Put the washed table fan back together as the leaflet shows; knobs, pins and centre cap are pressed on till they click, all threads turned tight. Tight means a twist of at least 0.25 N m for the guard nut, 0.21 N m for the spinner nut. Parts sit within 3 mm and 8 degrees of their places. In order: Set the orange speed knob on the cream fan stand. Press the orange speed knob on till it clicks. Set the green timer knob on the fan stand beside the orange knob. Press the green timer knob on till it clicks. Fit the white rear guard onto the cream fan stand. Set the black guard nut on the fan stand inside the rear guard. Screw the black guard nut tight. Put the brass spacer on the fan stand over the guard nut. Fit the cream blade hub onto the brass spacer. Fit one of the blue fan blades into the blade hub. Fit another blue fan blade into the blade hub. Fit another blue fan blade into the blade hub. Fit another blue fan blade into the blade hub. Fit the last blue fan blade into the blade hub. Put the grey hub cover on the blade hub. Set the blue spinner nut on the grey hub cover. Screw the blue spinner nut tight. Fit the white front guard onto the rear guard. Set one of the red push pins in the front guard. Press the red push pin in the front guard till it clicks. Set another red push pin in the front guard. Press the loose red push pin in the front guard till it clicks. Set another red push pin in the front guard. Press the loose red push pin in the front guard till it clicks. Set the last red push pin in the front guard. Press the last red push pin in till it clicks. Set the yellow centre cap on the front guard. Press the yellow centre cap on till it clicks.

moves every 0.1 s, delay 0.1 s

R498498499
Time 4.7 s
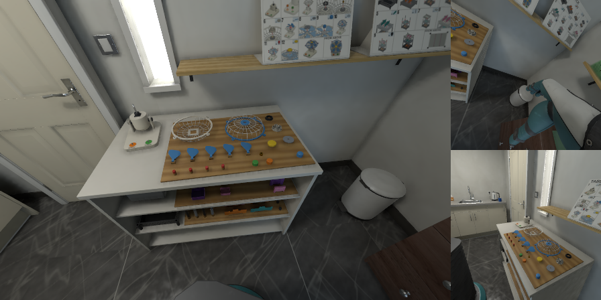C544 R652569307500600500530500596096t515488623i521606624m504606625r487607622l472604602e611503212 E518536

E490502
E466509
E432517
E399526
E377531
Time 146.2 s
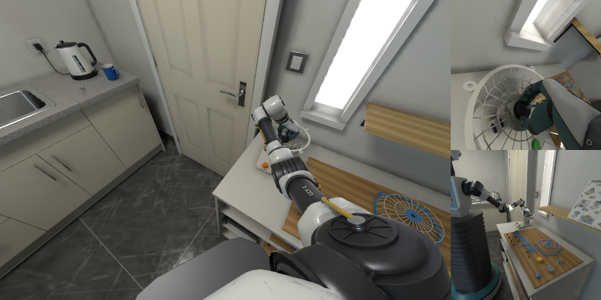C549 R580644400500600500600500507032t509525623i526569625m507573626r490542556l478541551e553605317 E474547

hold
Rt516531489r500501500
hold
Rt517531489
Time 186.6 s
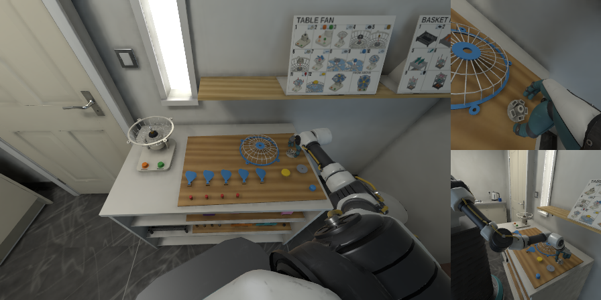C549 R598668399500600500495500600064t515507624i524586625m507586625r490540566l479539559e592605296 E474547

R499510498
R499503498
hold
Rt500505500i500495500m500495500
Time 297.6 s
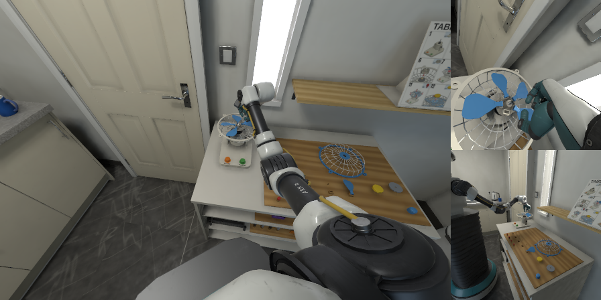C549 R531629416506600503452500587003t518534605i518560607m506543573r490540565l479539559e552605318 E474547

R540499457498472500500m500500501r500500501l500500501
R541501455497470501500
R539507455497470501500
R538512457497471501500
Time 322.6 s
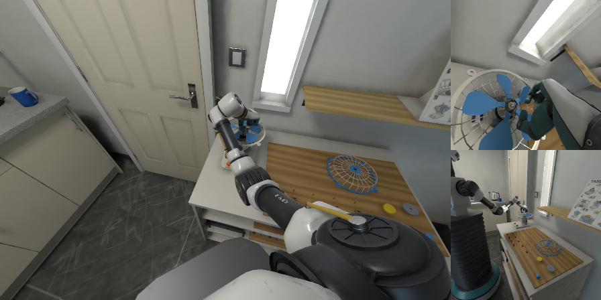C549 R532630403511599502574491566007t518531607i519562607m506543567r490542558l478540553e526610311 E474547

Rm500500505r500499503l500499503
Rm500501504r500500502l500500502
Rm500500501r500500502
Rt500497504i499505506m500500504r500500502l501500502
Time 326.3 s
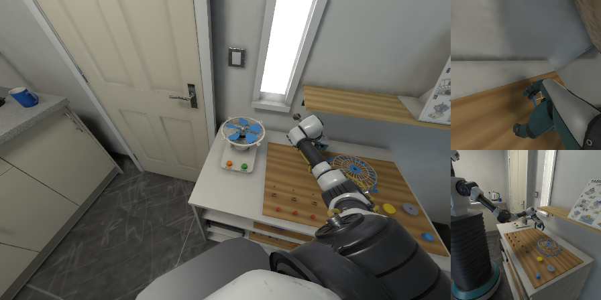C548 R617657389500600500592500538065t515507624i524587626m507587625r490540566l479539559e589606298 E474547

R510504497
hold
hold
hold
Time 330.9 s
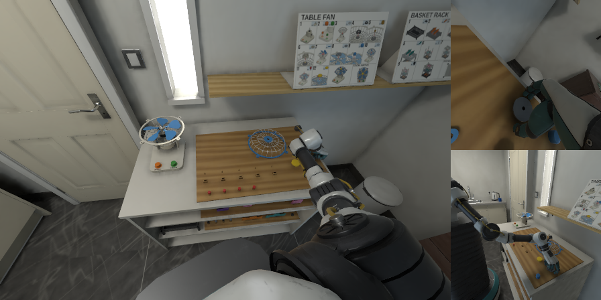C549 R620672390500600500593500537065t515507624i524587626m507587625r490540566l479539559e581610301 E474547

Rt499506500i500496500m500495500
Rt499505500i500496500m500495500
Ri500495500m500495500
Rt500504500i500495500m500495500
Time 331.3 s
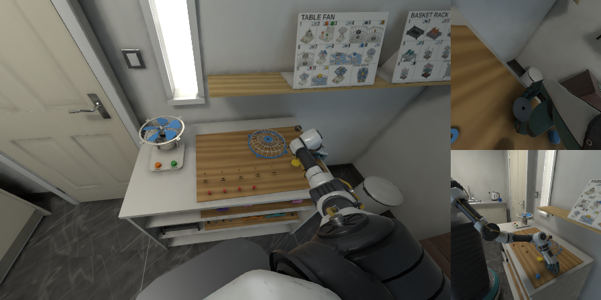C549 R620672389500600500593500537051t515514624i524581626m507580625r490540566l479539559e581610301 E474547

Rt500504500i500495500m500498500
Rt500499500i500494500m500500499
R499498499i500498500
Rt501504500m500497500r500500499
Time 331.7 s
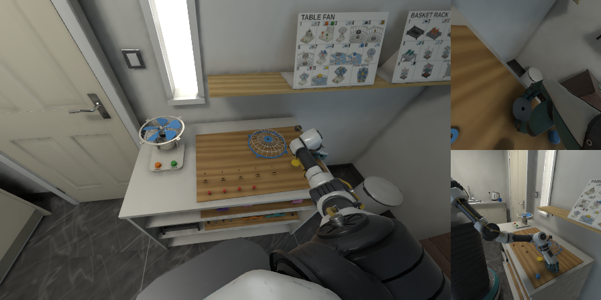C548 R620672389500600500593500537048t515514624i524576626m506578625r490540566l479539559e581610301 E474547

Rt501511499i499498499m500495499r500500497l500500498
Rt501513499i499496499m500494499
Ri499495499r500500497l501500497
Ri500494499m500494499r500500497
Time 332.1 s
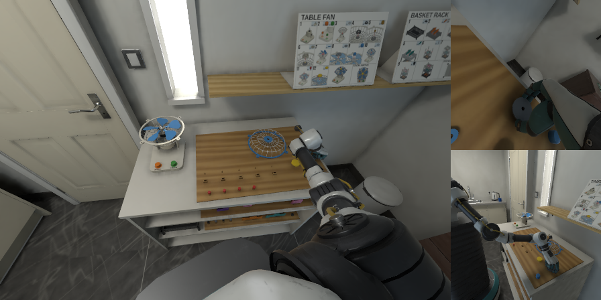C548 R620672390500600500593500537045t515516624i524576625m506577625r490540564l479539557e581610301 E474547

Rr500500497l501501498
Rr500500497l500500498
Rr500500497l500500498
hold
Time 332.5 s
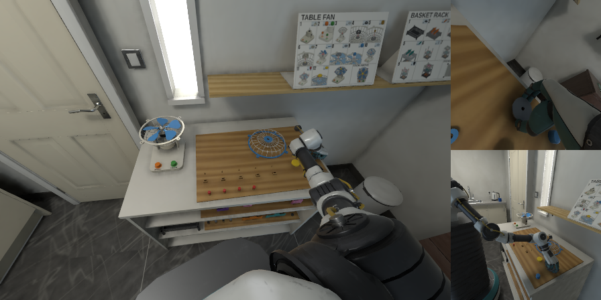C548 R620672390500600500593500537045t515516624i524576625m506576625r490540560l479540555e581610301 E474547

R499493499r500501497l500501498
R499484499
R500472499
R499462498t501511498r499501499l500501499
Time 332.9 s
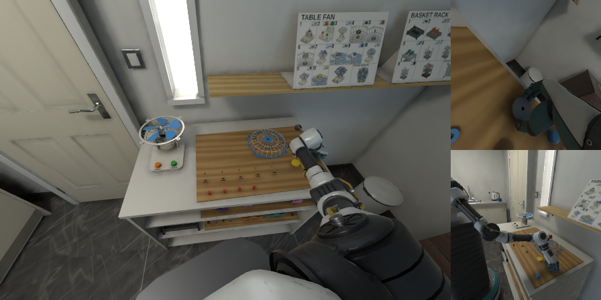C549 R620669390500600500593500537045t515516624i524576625m506576625r490541557l479541552e583609300 E474547

R491455499500498500500
R476453500500494500500
R461454501500490500500r500502499l500500499
R449457502500487500500
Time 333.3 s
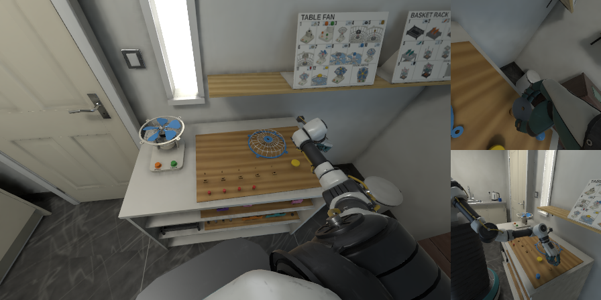C548 R615654390500600500591500541045t515516624i524576625m506576625r490542557l478542552e590605297 E474547

R444460502499486500500
R442461503499485500500
R442461503500485501500
R443461503500486501500
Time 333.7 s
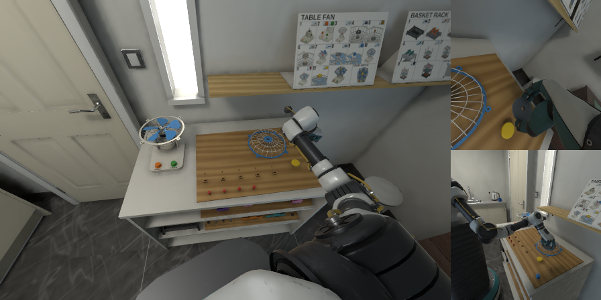C548 R595639391501600500582500557045t515516624i524576625m506576625r490543556l478541551e587607298 E474547

R444461502500486501500
R443461502499486500500
R449465502500487500500
R457470502500489500500
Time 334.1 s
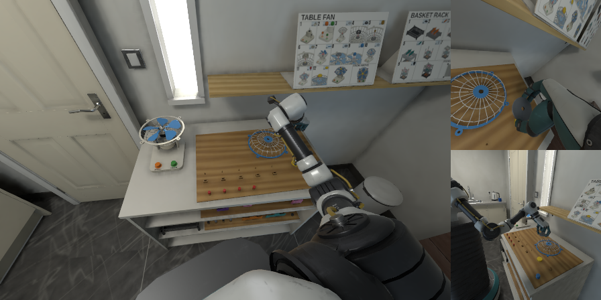C548 R574625392500600500571500571045t515516624i524576625m506576625r490543556l478541551e575611304 E474547

R471479501500492500500
R485489500
hold
hold
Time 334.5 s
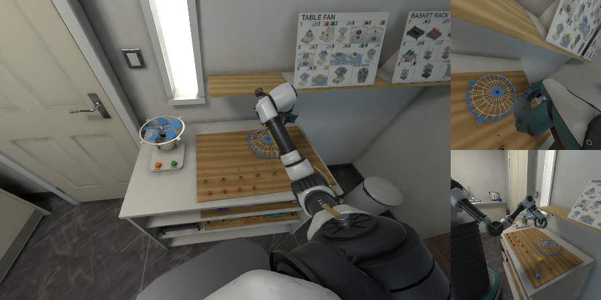C549 R565619392501600500564500577045t515516624i524576625m506576625r490543556l478541551e569611307 E474547

hold
B500501501
B503505509
B507513524
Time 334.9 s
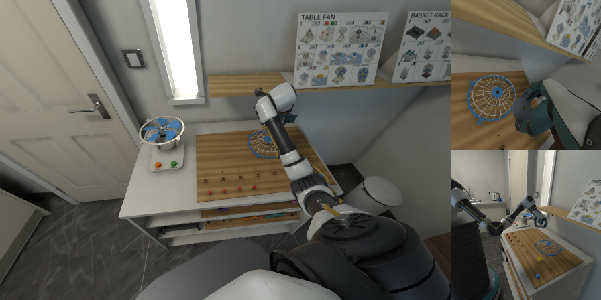C549 R565619392500600500564500577045t515516624i524576625m506576625r490543556l478541551e567612307 E474547

B511522542
B514530557
B517536567
B518538571
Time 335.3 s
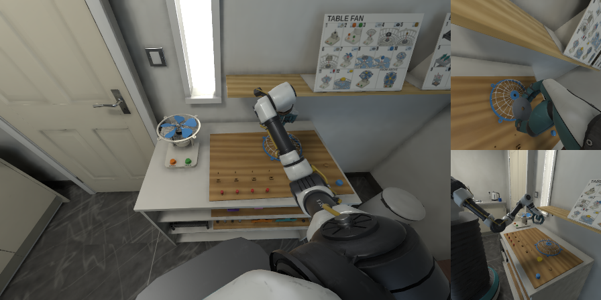C549 R564619392500600500564500577045t515516624i524576625m506576625r490543556l478541551e562612308 E474547

B518537568
B516533561
B512526548
B508516533
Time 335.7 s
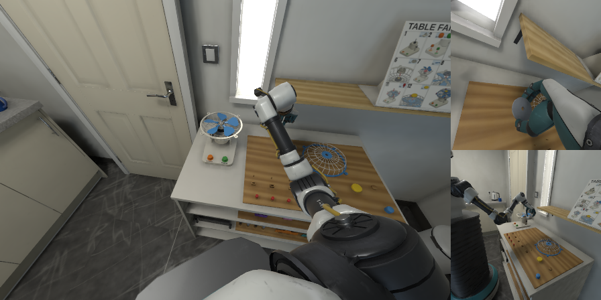C549 R566619392501600500564500577045t515516624i524576625m506576625r490543556l478541551e568611307 E474547

B503507515
hold
hold
hold
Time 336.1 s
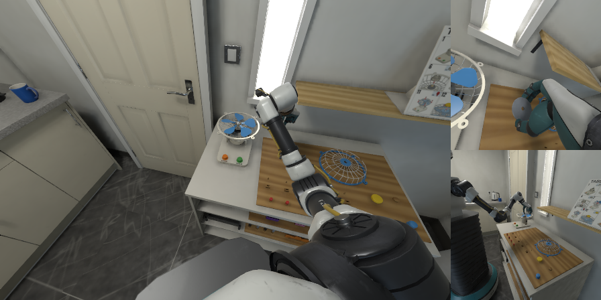C548 R566619392500600500564500577045t515516624i524576625m506576625r490543556l478541551e570611306 E474547

hold
hold
hold
hold
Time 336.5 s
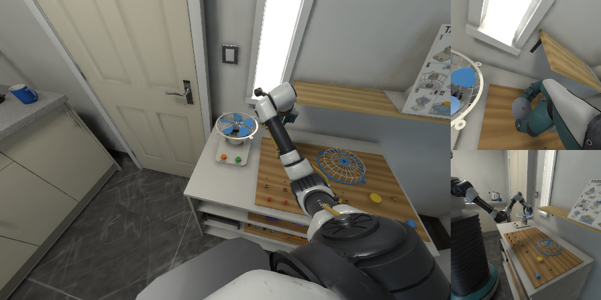C549 R565619392500600500564500577045t515516624i524576625m506576625r490543556l478541551e568612307 E474547

hold
R487500506500495500500
R472503515500490500500
R454505525500485500500
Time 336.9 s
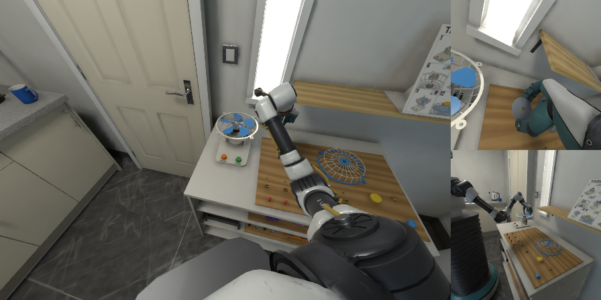C548 R562619394500600500561500579045t515516624i524576625m506576625r490543556l478541551e563612308 E474547

R447507530500483500500
R443507533500481500500
R443508533501481500500
R443507532501480500500
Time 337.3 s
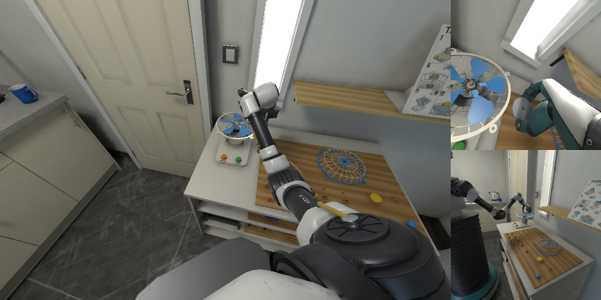C549 R546622403500600499545501589045t515516624i524576625m506576625r490543556l478541551e549611312 E474547

R445507531501481500500
R452506527501483500500
R461505522501487500500
R477502512501492500500
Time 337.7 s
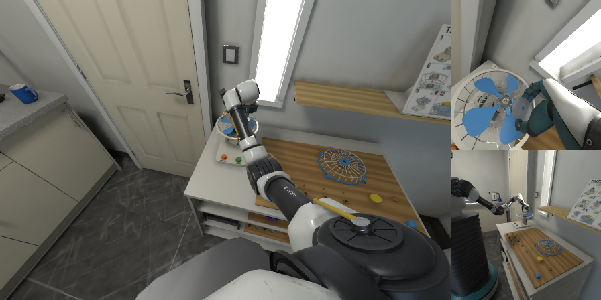C549 R524626416501600499520501598045t515516624i524576625m506576625r490543556l478541551e531603318 E474547

hold
Rt500511499i499495500
R501498498500500501500
hold
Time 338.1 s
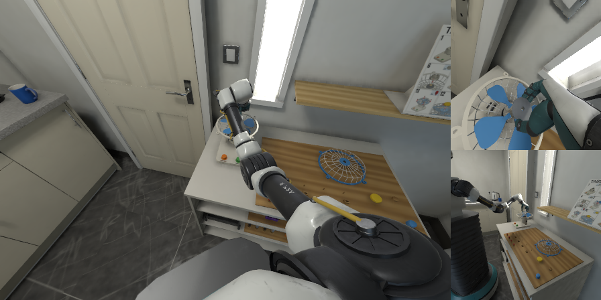C549 R520626419501600500515500599045t515516624i524576626m506576625r490543556l478541551e530602319 E474547

hold
hold
R499505499
R500511499
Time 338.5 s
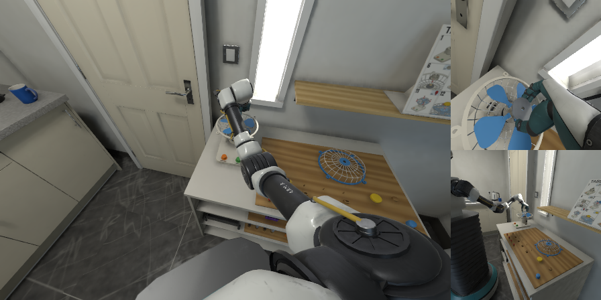C549 R520626419500600500515500599045t515516624i524576626m506576625r490543556l478541551e530602319 E474547

R500513499
R500510499
R500506499
R499505499
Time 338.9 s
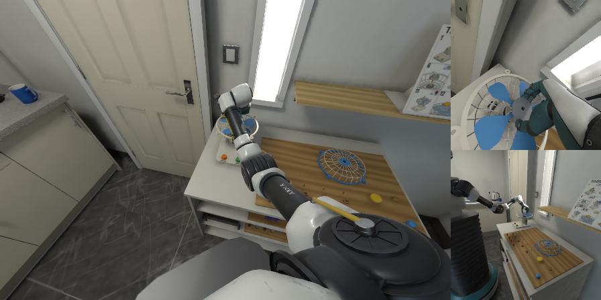C549 R520631419500600499515501599045t515516624i524576626m506576625r490543556l478541551e530603318 E474547

R499502499
hold
hold
hold
hold
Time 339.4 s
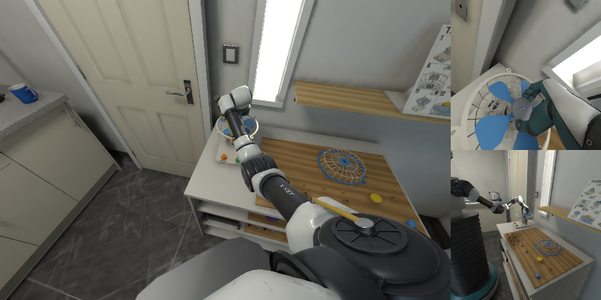C549 R520633419500600500515500599045t515516624i524576626m506576625r490543556l478541551e530603318 E474547

hold
hold
R500497498
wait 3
R500501498
R500504498
R500504498
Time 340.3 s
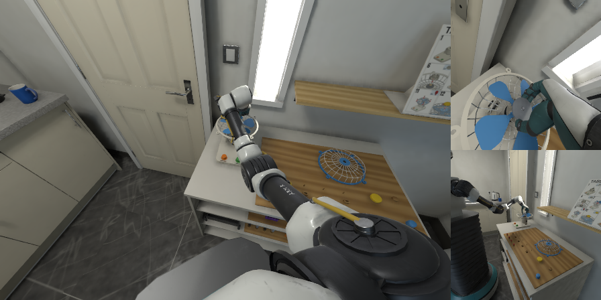C549 R520633419500600500515500599045t515516624i524576626m506576625r490543556l478541551e530604318 E474547

hold
hold
hold
Rt500505499i499497499m500497499
Rt500499500i500499500m500499500
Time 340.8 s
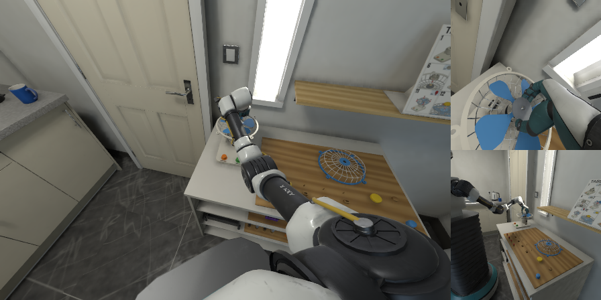C549 R520634419500600500515500599045t515516624i524576626m506576625r490543556l478541551e530604318 E474547

Rt500498500i500502500m500502500
Rt500496500i500504500m500504500
Rt500495500i500507500m500506500r500499502l500499501
Rt500497500i500507500m500504500r500497504l501498505
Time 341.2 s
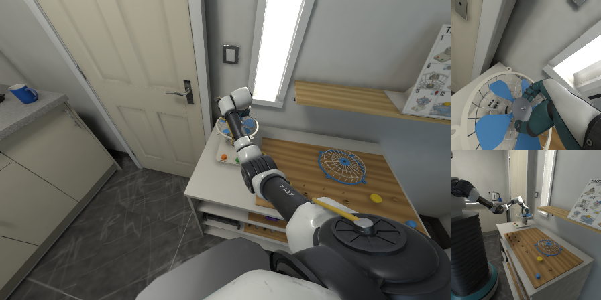C549 R520634419500600500515500599051t515513624i524579626m507579625r490543556l478541551e531604318 E474547

Rr500499505l500499504
Rr500499503
R499493500i500504499r500500502l501499504
R499483499t500501500r500500502l501499504
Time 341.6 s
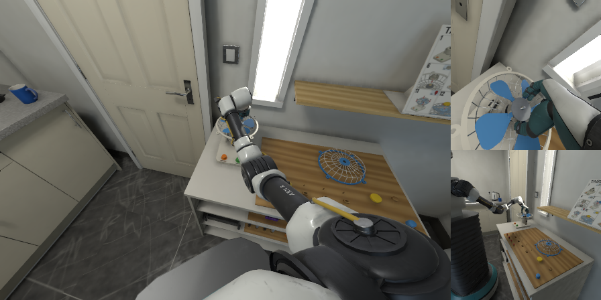C549 R520634419500600500515500599057t515511624i524584626m507582625r490541561l478540555e530604318 E474547

R499474499i499500500r500500502l501499504
R500471498i500497500r500500502
R500477498r500500502
R500487498i500498500r500500502
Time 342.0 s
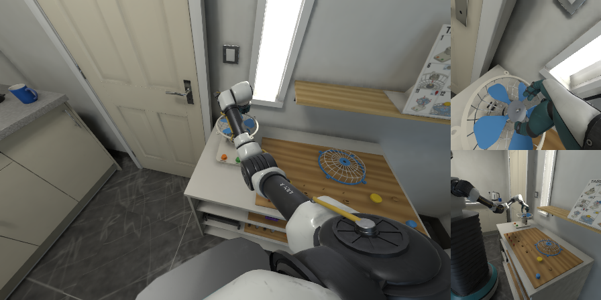C549 R520626419500600500515500599057t515511624i524584625m507582625r490541563l479539559e530601319 E474547

R499494499
Rr500499501
Rr500499501
R501498497500501500500t500505500i500495500m500495500
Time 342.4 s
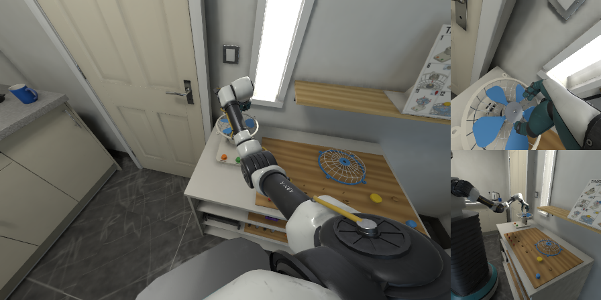C549 R520624419500600499515501599056t515511624i523583625m507582625r490540565l479539560e530601320 E474547

R511498493500506500500
R524498487500513500500t500505500i500495500m500495500
R539500482500521500500t500501500i500499500m500499500
R549502478501525500500t501505500i500498500m500497500r500500499l500501499
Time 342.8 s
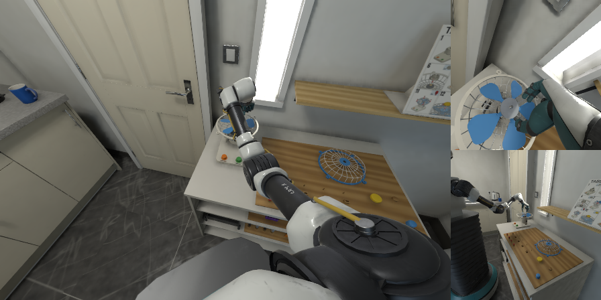C549 R528624415500600500529501596046t515516624i523577625m506577625r490540566l479539560e534604318 E474547

R556507479500520500500t500501500i500499500m500499500r500500501l500501500
R559512480500513499500t500505500i500497500m500497500r500500499l500500499
R560517483500507499500t500501500i500499500m500499500r500500501l500500501
R558519484500506500500t500499500
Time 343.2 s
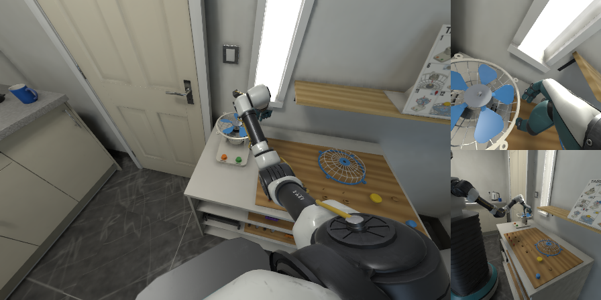C549 R547628409500600500547500588041t515520624i523576625m506575625r490540565l479539559e545609315 E474547

R558519485500505500500t500498500m500501500
R558519484500505500500
R559519484500505500500
R558519484500505500500
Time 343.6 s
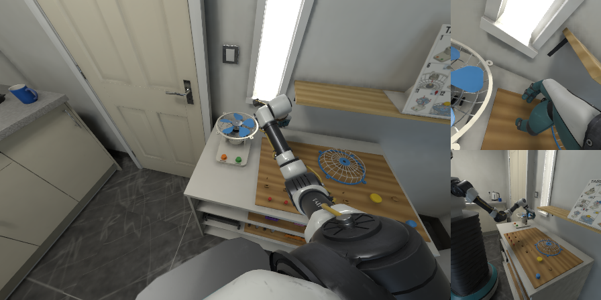C549 R571637404500600500554500584042t515518624i523575625m506575625r490540566l478539560e570612306 E474547

R559519485500505500500
R558520485500506500500
R559520485500506500500
R558520485500506499500
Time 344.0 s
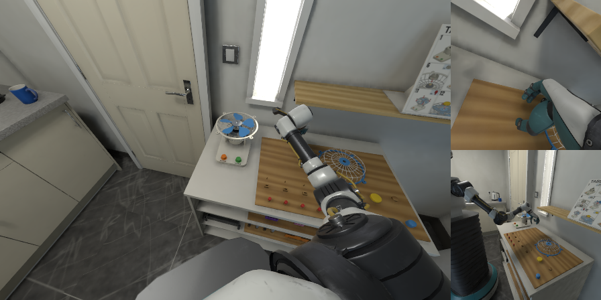C548 R593645399499600500560501580042t515518624i523575625m506575625r490540566l478539560e587607298 E474547

R559519485500505499500
R558519485500505500500
R559519484500505500500
R557519485501506500500
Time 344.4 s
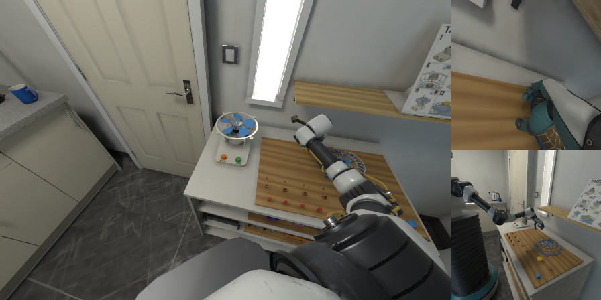C548 R615653394499600500565501576042t515518624i523575625m506575625r490540566l478539560e599600293 E474547

R552517486501505499500
R542514489500504499500
R526508492
R510502496500501500500
